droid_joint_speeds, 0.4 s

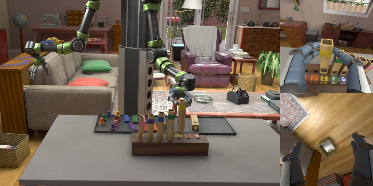R joints 55 13 78 -35 -112 -62, 274 -599 115, 0 0 -100, 100 0 0, 126, tips 0 -75 146, 12 74 147, -12 74 147. L joints 60 11 72 85 -66 1, 526 664 245, 82 55 -17, 56 -83 0, 26, tips 0 22 144, 12 -22 146, -12 -22 146. Torso joints 786. Base. Camera 1790 1198 722, -81 -49 -31, -53 85 3

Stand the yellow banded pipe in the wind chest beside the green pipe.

[0.00, 0.00, 0.00, 0.00, 0.00, 0.00, 0.00, 0.000, 0.000, 0.000, 0.000, 0.000, 0.000, 0.000, 0.000, 0.000, -0.09, 0.05, -0.17, 0.05, 0.19, -0.08, 0.91, 0.000, 0.000, 0.002, 0.000, 0.003, -0.002, 0.000, 0.003, -0.002, 0.000, 0.000, 0.000, 0.000]
